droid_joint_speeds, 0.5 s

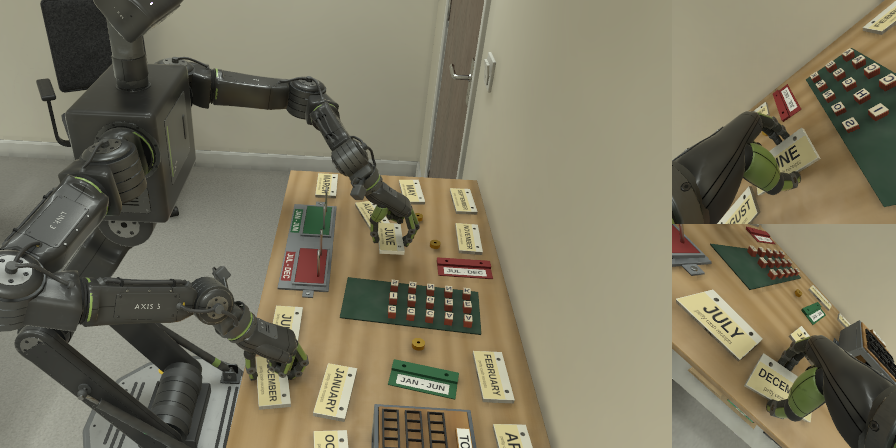R joints 97 102 -123 128 55 -36 29, 340 -381 14, 0 1 -100, 98 19 0, 52, tips 14 7 124, 24 74 124, 6 74 124, -10 43 56, -22 42 51. L joints 81 15 -91 86 46 -76 77, 566 -4 62, 0 0 -100, -100 0 0, 51, tips 15 -13 124, 24 -79 125, 6 -79 125, -10 -42 56, -22 -42 51. Torso joints 419. Base. Camera 447 -1197 880, -1 84 -55, 100 3 3

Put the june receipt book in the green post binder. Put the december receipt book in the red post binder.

[0.00, 0.01, 0.02, 0.01, 0.02, -0.01, -0.02, 0.62, 0.000, 0.000, 0.000, 0.000, 0.000, 0.000, 0.000, 0.000, 0.000, 0.000, 0.000, 0.000, 0.000, 0.000, 0.000, 0.15, 0.50, 0.11, 0.87, 0.16, -0.34, 0.17, 0.62, 0.000, 0.000, 0.000, 0.000, 0.000, 0.000, 0.000, 0.000, 0.000, 0.000, 0.000, 0.000, 0.000, 0.000, 0.000, -0.005, 0.000, 0.000, 0.000]
